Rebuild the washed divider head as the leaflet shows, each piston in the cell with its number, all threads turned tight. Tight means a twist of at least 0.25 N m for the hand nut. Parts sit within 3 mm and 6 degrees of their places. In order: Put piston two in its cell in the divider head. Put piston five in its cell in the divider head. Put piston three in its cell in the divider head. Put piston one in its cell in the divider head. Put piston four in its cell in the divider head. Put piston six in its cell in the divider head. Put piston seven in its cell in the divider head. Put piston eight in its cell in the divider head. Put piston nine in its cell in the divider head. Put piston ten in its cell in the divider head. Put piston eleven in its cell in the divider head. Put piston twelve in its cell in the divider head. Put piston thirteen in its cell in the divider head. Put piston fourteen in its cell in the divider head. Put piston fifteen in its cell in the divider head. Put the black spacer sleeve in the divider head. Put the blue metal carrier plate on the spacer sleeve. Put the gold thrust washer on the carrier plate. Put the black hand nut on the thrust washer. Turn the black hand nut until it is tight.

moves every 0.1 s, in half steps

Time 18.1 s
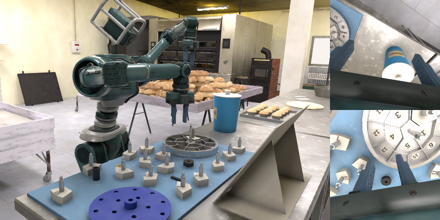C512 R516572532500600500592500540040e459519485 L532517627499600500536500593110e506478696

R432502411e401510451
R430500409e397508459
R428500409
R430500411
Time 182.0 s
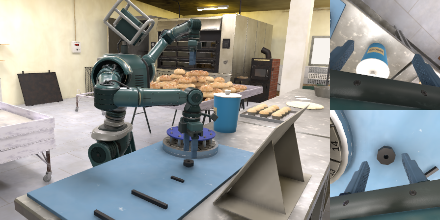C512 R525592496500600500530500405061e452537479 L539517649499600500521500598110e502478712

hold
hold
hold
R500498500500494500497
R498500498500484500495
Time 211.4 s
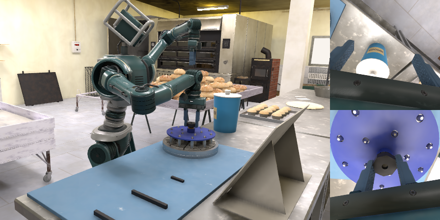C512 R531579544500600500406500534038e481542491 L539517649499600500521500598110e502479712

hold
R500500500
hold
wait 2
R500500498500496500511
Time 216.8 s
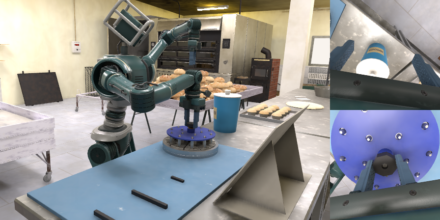C512 R531580544501600500562499421038e481540490 L539517649499600500521500598110e502478712

R502500498502612502500
R502500498502612502500
R502500498502612500500
R504500498502614500500
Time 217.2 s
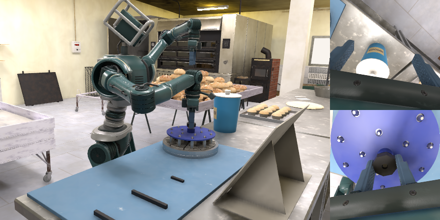C512 R531580544500600499486500401038e481541491 L539517649499600500521500598110e502478712

R504500498502608500500
R504500496502590500500e498496498
R502500496502566500500
R502500496500538500500
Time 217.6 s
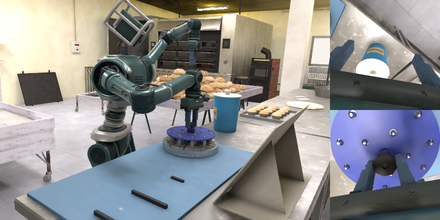C512 R531580544500600500433500426038e481541491 L539517649499600500521500598110e502479712

hold
hold
hold
R502500496500512500500
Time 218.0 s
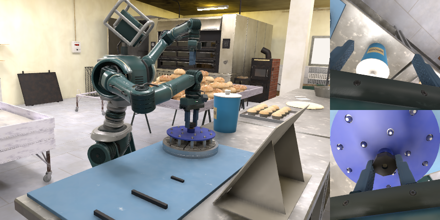C512 R531580544500600500425500434038e481541491 L539517649499600500521500598110e502479712

R502500496500522500500
R502500496500528500500
R502500496500528500500
R502500496500528500500
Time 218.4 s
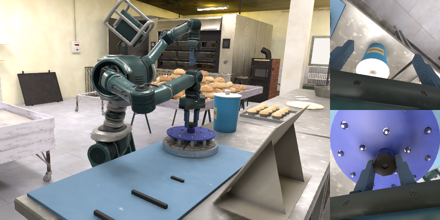C512 R531580544500600500415500448038e481542491 L539517649499600500521500598110e502479712

R502500496500528500500
R502500496500528500500
R502500496500528500500
R502500496500528500500
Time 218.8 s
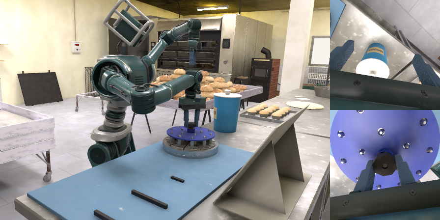C512 R531580544500600500406500465038e481542491 L539517649499600500521500598110e502479712

R502500496500528500500
R502500496500518500500
R502500496500508500500
hold
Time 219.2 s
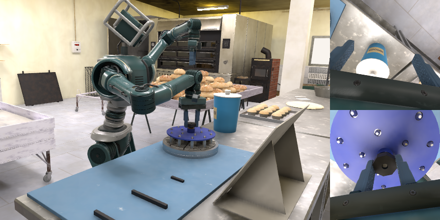C512 R531580544500600500403500477038e481542491 L539517649499600500521500598110e502479712

hold
R500500500500500500500
hold
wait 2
R500500498500500500516
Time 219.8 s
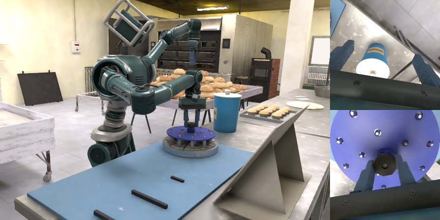C512 R531580544500600500403500477038e481542491 L539517649499600500521500598110e502479712

R502500496500502502500
hold
R500498500
R498484500e498482496
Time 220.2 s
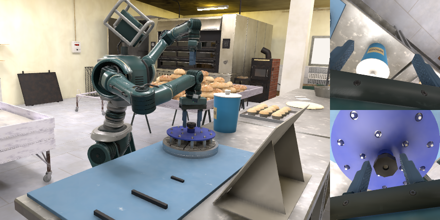C512 R531580544499600500402499478054e482542491 L539517649499600500521500598110e502479712

R500464500500500500505e500462494
R500440500e504442496
R498422500500500500505e504434496
R492412497e496424498
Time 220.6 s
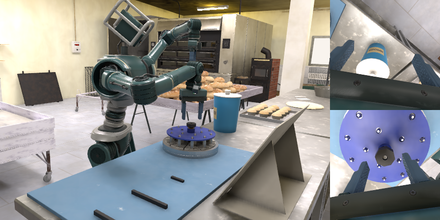C512 R531568544500600500402500478064e482531490 L539517649499600500521500598110e502478712

R484414495500500500505e488424497
R471422490e476438492
R457432487500500500506e465448488
R441458484e453468481
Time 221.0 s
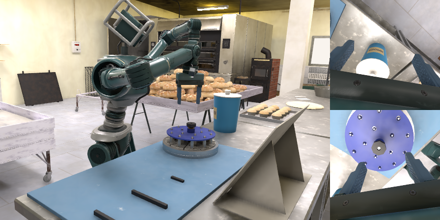C512 R525552542500600500402500478075e477518489 L539517649499600500521500598110e502479712

R433482481500500500505e450494476
R447496484e459504481
R467500490
hold
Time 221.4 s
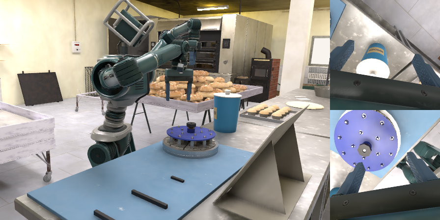C512 R514550540501600501402501478080e468517485 L539517648499600500521500598110e502479712

R496500500
hold
hold
hold
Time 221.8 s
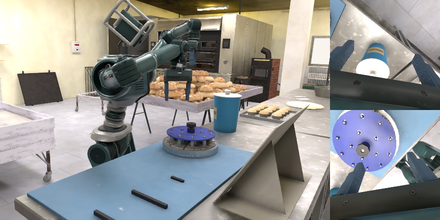C512 R514550539500600501402500478080e468517484 L539517649499600500521500598110e502479712

hold
hold
hold
hold
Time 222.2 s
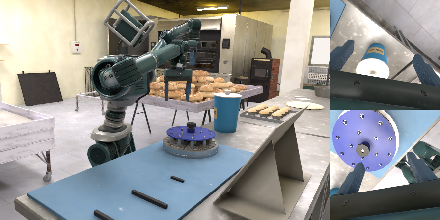C512 R514550540500600501402500478080e468517484 L539517649499600500521500598110e502479712

done
